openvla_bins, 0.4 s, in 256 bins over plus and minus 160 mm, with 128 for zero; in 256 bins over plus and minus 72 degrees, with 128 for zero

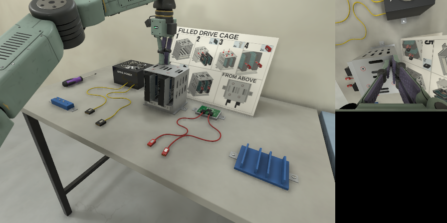R -18 -203 736, -4 86 51, 62 -38 69, 5. Base. Camera 368, 4 -86 -51

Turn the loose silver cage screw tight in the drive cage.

132 127 130 124 203 173 3 128 128 128
